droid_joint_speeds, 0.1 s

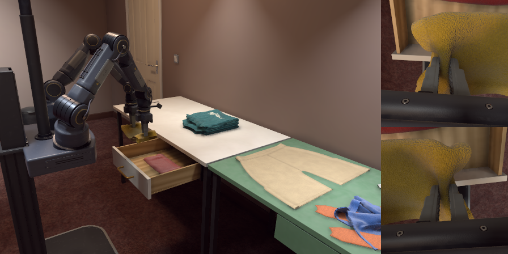R joints -29 48 -15 103 -13 37 30, 445 -71 924, 0 0 -100, -1 -100 0, 13. L joints -4 46 14 105 -44 45 50, 446 97 923, 0 0 -100, 0 -100 0, 13. Torso joints 590. Base. Camera -176 -1435 1491, 53 78 -33, 83 -55 2

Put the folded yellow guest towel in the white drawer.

[0.14, 0.33, 0.01, -0.13, -0.01, -0.23, -0.04, 0.94, -0.02, 0.32, -0.14, -0.15, -0.13, -0.20, 0.06, 0.94, 0.000, 0.000, 0.000, 0.00]
